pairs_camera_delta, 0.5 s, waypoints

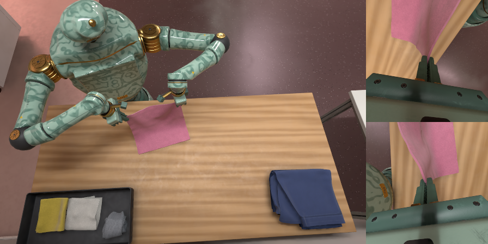R -276 -18 988, 34 26 91, 31 88 -36, 3. L -25 -98 1005, -2 31 95, -32 -90 29, 3. Base. Camera 1108, 0 -36 -93

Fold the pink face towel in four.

R: position x=-10 y=-14 z=+48 rotation rx=+6.1 ry=-1.6 rz=+0.8 grip=-3 | L: position x=-10 y=-14 z=+49 rotation rx=+6.1 ry=-2.0 rz=+0.8 grip=+3
